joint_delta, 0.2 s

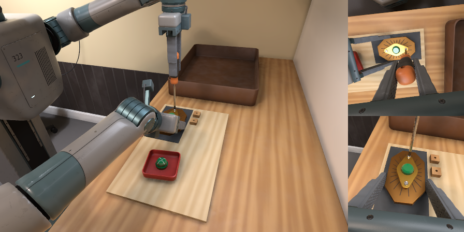R joints 78 51 -80 115 -81 44 -21, 583 -68 829, 16 76 -63, 98 -20 0, 88. L joints 110 13 -86 83 -71 100 -116, 601 -3 992, 0 0 -100, 16 99 0, 32. Torso joints 523. Base. Camera 674 -622 1256, -10 81 -58, 99 11 -2

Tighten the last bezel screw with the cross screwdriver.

R500499500499500500500490 L532503454499535469796468
